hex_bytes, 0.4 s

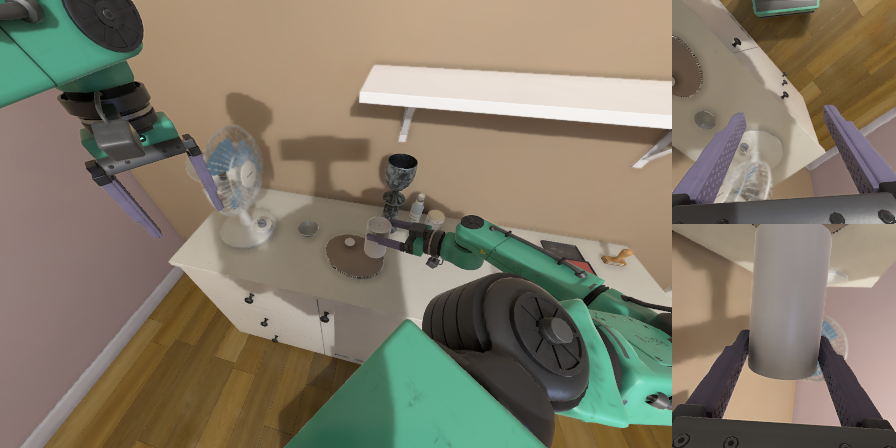R 118 475 427, -79 28 55, -58 0 -82, 65. L -229 241 246, 0 100 0, -76 0 -65, 80. Camera 1478, 0 73 69, 100 0 0

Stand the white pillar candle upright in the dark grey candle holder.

4A26CD6F58F17E582B5997FD7FC801800800800000
